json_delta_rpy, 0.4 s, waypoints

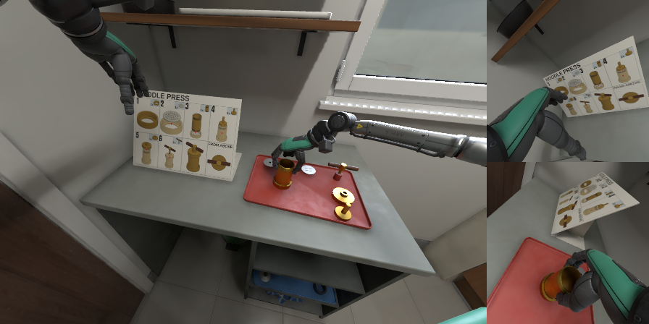R 546 -267 84, 1 1 -100, 67 75 1, 48, tips 15 16 124, 25 78 125, 6 80 125, -10 43 56, -22 42 51. L 588 139 319, 0 0 -100, -100 0 0, 96, tips 15 12 123, 21 -106 124, 4 -106 125, -13 -107 122, -28 -104 102. Base. Camera 160 -18 451, 76 -18 -63, -21 -98 4

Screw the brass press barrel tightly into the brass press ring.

{"right": {"position": {"x": 1.5, "y": -2.4, "z": -2.0}, "rotation": {"roll": 0.2, "pitch": 0.0, "yaw": -0.4}, "grip": 0.34, "thumb": {"thumb_x": 2.2, "thumb_y": 28.1, "thumb_z": -7.0}, "index": {"index_x": -2.0, "index_y": -13.9, "index_z": -2.0}, "middle": {"middle_x": 0.0, "middle_y": -16.0, "middle_z": -4.0}, "ring": {"ring_x": 0.4, "ring_y": -1.2, "ring_z": 0.5}, "little": {"little_x": 0.4, "little_y": 0.0, "little_z": -0.1}}, "left": {"position": {"x": 1.4, "y": -1.2, "z": -0.6}, "rotation": {"roll": 0.1, "pitch": 0.0, "yaw": 0.0}}}
